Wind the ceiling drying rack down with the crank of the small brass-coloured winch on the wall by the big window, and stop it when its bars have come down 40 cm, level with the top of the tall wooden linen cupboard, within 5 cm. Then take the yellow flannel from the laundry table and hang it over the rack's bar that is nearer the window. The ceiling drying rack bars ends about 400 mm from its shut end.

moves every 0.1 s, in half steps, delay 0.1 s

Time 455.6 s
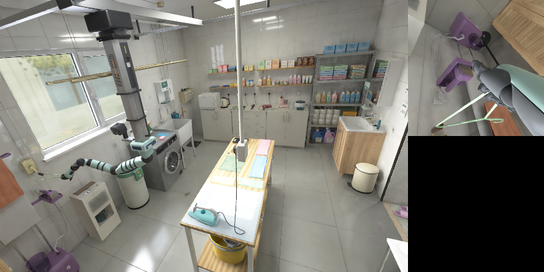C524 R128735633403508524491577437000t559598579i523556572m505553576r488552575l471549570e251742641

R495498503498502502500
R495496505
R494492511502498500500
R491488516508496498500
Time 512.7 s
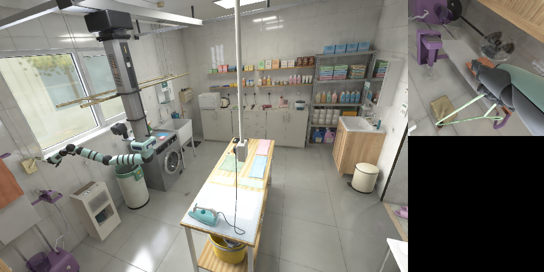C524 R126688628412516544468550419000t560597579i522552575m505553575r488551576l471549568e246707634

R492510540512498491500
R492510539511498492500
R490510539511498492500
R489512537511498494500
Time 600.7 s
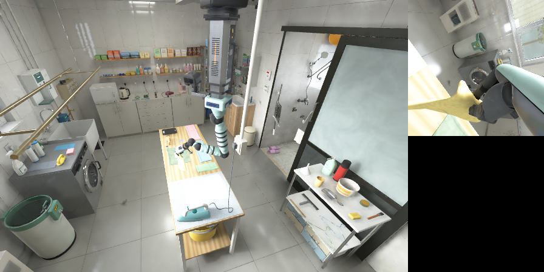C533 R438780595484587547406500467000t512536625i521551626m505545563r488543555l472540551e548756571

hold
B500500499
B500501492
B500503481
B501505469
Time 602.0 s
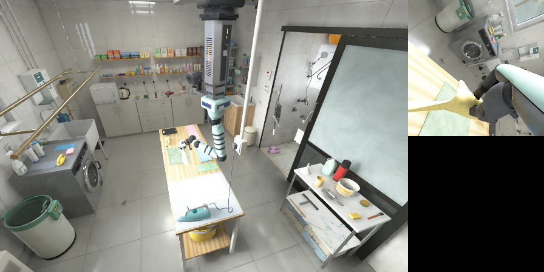C533 R448779624505587549400500510000t511536624i521550626m505545563r488543555l472540551e539756557

B502511428
B502510432
B502509438
B501508445
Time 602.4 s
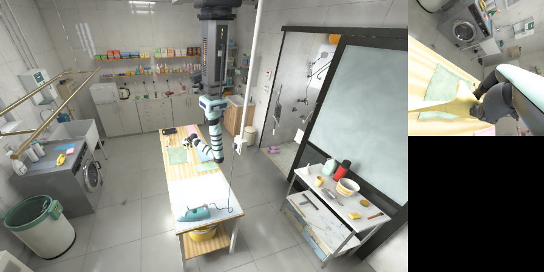C533 R456779635514587548404500528000t510536624i521550625m505545563r488543555l472540551e533756552

B501507454
B501505465
B501503476
B500502487
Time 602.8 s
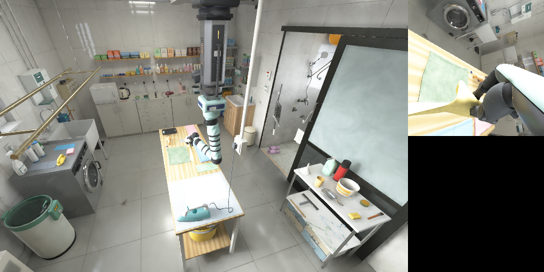C533 R463779641519587546408500538000t510536624i521549625m505545563r488543555l472540551e529756550

hold
hold
hold
hold
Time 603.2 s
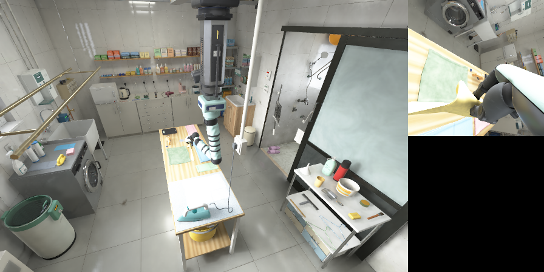C533 R463780641520587546408500539000t510536624i521549625m505545563r488543555l472540551e529756549

hold
hold
R500498500
R500490500e500490500
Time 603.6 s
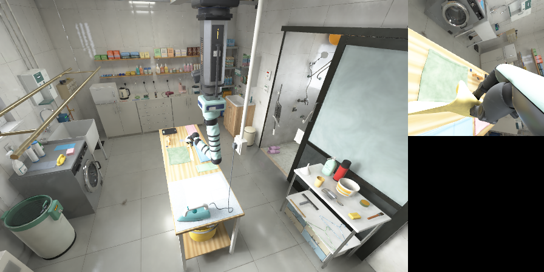C533 R463779641520587546408500539000t510536624i521549625m505545563r488543555l472540551e529756549

R500476500e500474500
R500462500e500462500
R500452500e498460504
R500450500e497460505
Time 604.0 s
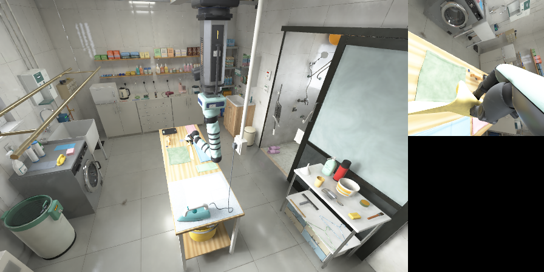C533 R463771641520587546408500539000t510536624i521549625m505545563r488543555l472540551e528749550

R500456500e498460504
R500458500e499460502
R500462500e500460500
R500472500e503458495
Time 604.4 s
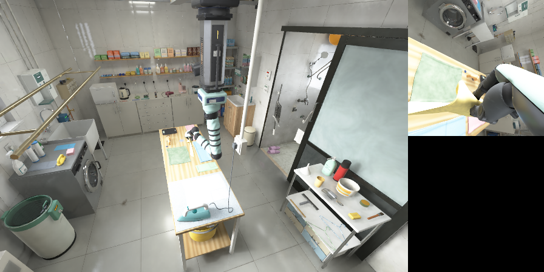C533 R463762641520587546408500539000t510536624i521549625m505545563r488543555l472540551e528740550

Re502474492
hold
hold
hold
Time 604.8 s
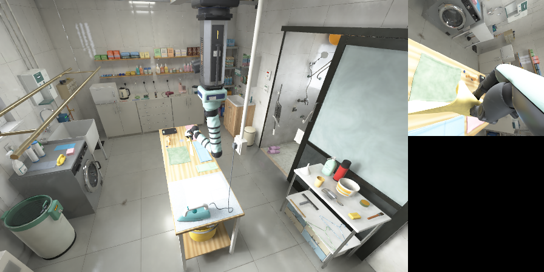C533 R463760641520587546408501539000t510536624i521549625m505545563r488543555l472540551e529737549

hold
hold
R500498500
R494500506
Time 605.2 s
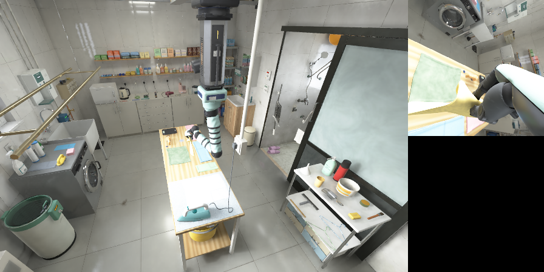C533 R463760641520587546408500539000t510536624i521549625m505545563r488543555l472540551e529737549

R478504524499502502500
R458508543501502503500
R451508553501502503500
R452508551500504504500
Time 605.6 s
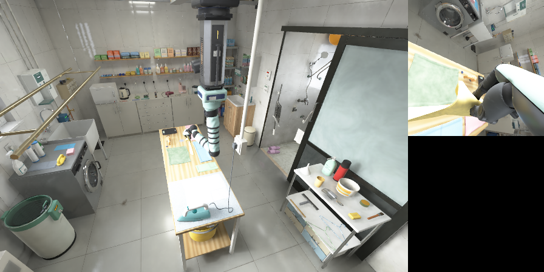C533 R455762650519587546408499540000t510536624i521549625m505545563r488543555l472540551e521739557

R452504551t507522492i498479489r500500501
R450502550501502503500t507520493i498480490
R449498552500502504500t507518494i499482492
R452496551500502504500t507522492i498479489
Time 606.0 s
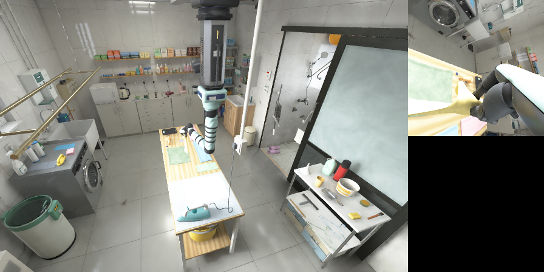C533 R444763661518588545410497542000t509536624i521549625m505545563r488543556l472540551e511739568

R452492551501502503500t508525490i498476487
R450490550501502503500t507524492i498478489
R452488551500502504500t507520493i498482491m500500499r500500499
R454486552500502504500i498481491
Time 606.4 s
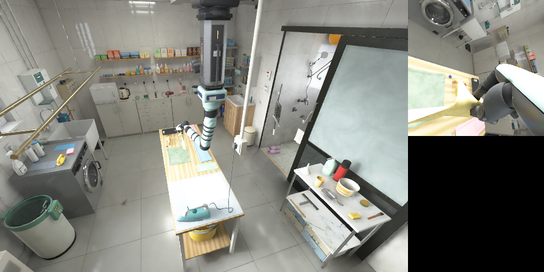C533 R434761673517588545410494544000t509535624i520548625m505545563r488543556l472540551e501737579

R453482549501502503500t507522493i498481490
R453478549503502504500t507520494i498482492
R454476548502502505500t507521493i498480490m500500501
R455476549500502504500t507519493i498482491
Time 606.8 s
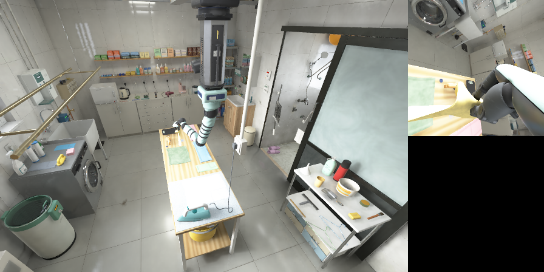C533 R424756684515588545411492546000t509535625i520548625m505545562r488543555l472540551e491733590

R455472549500502504500t507520493
R456470547500502504500t507522493i498480490r500500501
R457468545500502504500t507520494i498481491
R459466546501502503500
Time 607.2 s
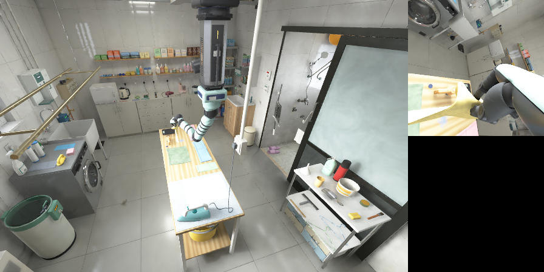C533 R414750695513589544413489547000t509536625i521549625m505545563r488543556l472540551e483726600

R460462544501502503500t507522493i498480490
R461460543500502504500t507520493i498482491
R461460543500502504500
R464456542500502504500
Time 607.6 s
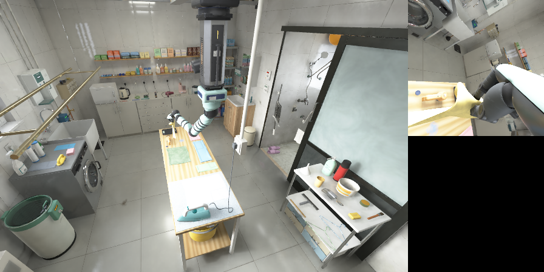C533 R405742705512589544414487549000t509536624i521549625m505545563r488543556l472540551e474717610

R465454540500502504500
R467454539501502503500
R468450537501502503500
R471454532500502504500
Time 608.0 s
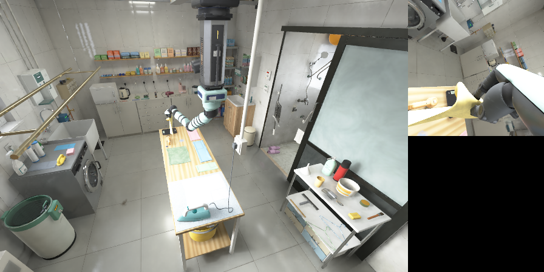C533 R398731714510589544415485550000t509536624i521549625m505545563r488543556l472540551e467707618

R483472518
hold
hold
hold
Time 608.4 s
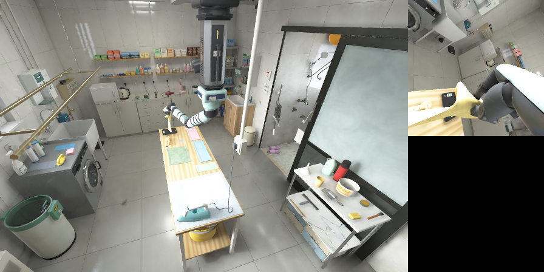C533 R395727716509589544415484551000t509536624i521549625m505545563r488543556l472540551e466703620

hold
hold
hold
hold
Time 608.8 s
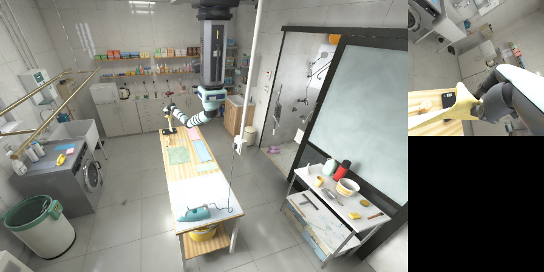C533 R395727716509589544415484551000t509536624i521549625m505545563r488543556l472540551e466704620

hold
hold
hold
hold
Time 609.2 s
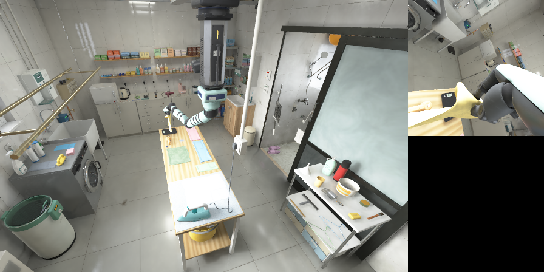C533 R395727716509589544415484551000t509536624i521549625m505545563r488543556l472540551e466704620

hold
hold
hold
hold
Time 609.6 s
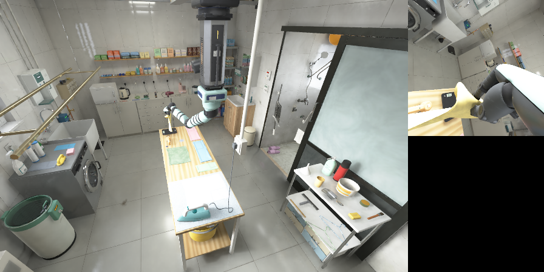C533 R396728716509589544415484551000t509536624i521549625m505545563r488543556l472540551e466704620

hold
hold
hold
hold
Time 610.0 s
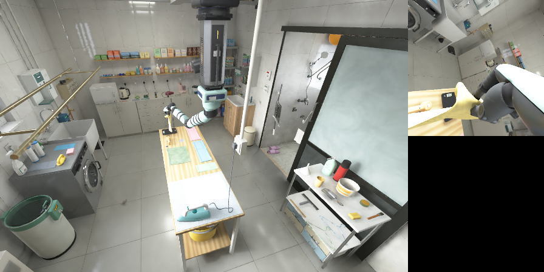C533 R395727716509589544415484551000t509536624i521549625m505545563r488543556l472540551e466704620

hold
hold
hold
hold
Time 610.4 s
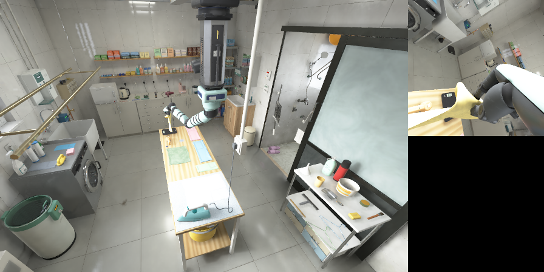C533 R395727716509589544415484551000t509536624i521549625m505545563r488543556l472540551e466704620

hold
hold
hold
hold
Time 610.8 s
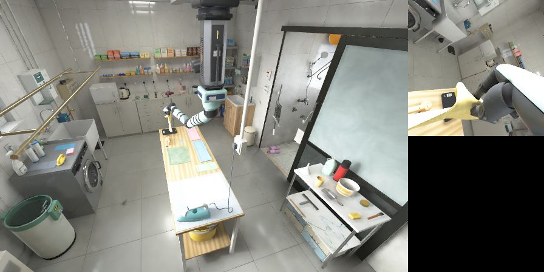C533 R395727716509589544415484551000t509536624i521549625m505545563r488543556l472540551e466704620

hold
hold
hold
hold
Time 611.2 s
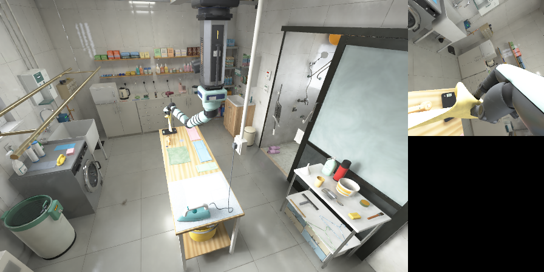C533 R395727716509589544415484551000t509536624i521549625m505545563r488543556l472540551e466704620

hold
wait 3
B500501500
B500505500
B499511500
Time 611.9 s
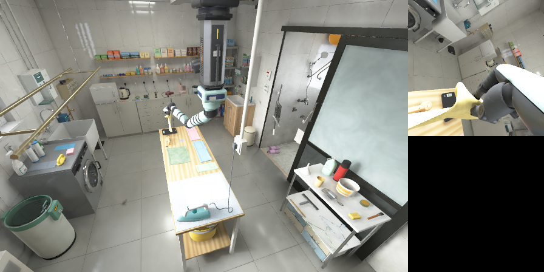C533 R395728716509589544415484551000t509537624i521549625m505545563r488543556l472540551e465704620

B499517500
B499523500
B499529500
B498534500
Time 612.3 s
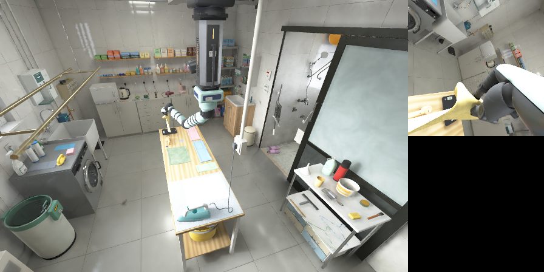C533 R386728713509589544415484551000t509537624i521549625m505545563r488543556l472540551e456704616

B498538499
R500500500 B498543499
B497548500
B497552500
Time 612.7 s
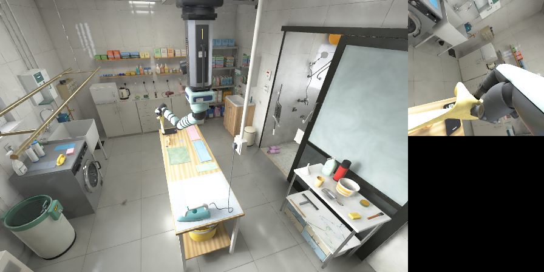C533 R368727706509589544415484551000t509537624i521549625m505545563r488543556l472540551e438704610

B497556499
B497559499
B497562499
B496565500
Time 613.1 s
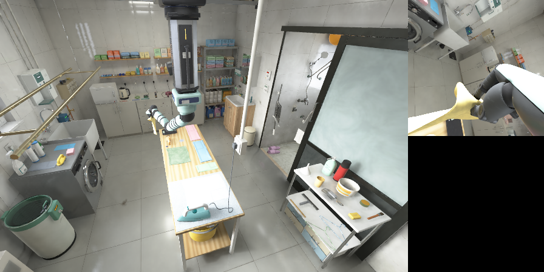C533 R344728697510589544415484551000t509537624i521549625m505545563r488543556l472540551e414704601

B496568500
B496569499
B497570499
B496571499
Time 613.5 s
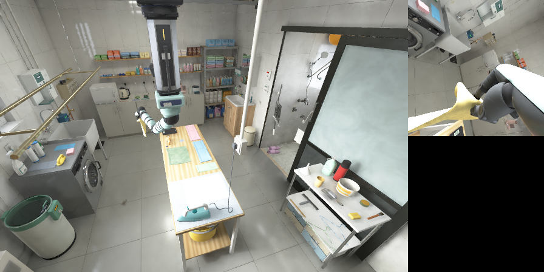C533 R315728687510589544416484551000t509537624i521549625m505545563r488543556l472540551e385704590

B496572499
B496572499
B496571500
B496570500
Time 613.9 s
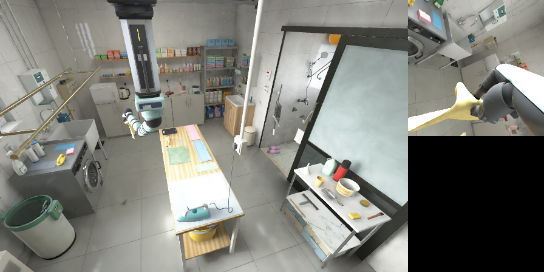C533 R285727676510589544416484551000t509537624i521549625m505545563r488543556l472540551e354704580

B497568499
B497567499
B497565499
B496562500
